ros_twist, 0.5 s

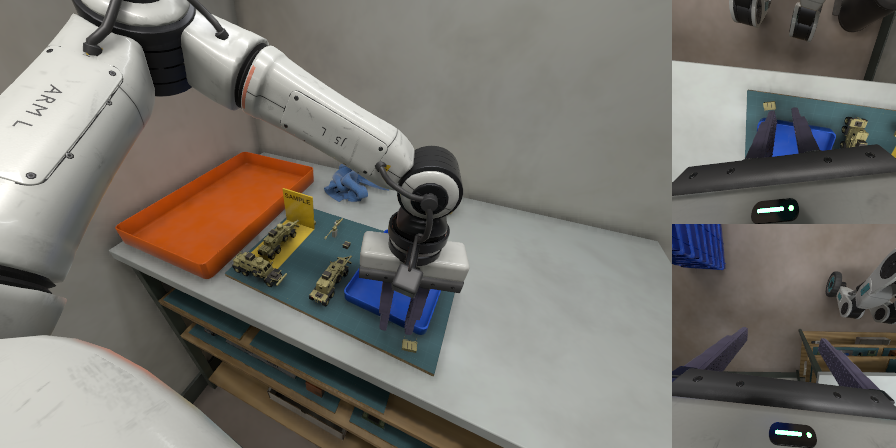R 171 -603 244, 0 0 -100, 0 100 0, 128. L 413 106 55, 0 0 -100, -37 93 0, 28. Base. Head 33 39. Camera 142 47 466, 65 43 -63, 55 -84 0

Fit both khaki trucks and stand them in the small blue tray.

right_twist: {linear: {x: 0.000, y: 0.000, z: 0.000}, angular: {x: 0.00, y: 0.00, z: 0.00}}
right_gripper: {position: 0.128}
left_twist: {linear: {x: 0.004, y: -0.031, z: -0.011}, angular: {x: 0.01, y: 0.00, z: -0.01}}
left_gripper: {position: 0.033}
cmd_vel: {linear: {x: 0.000, y: 0.000}, angular: {z: 0.000}}
head: {pan: 0.00, tilt: 0.00}
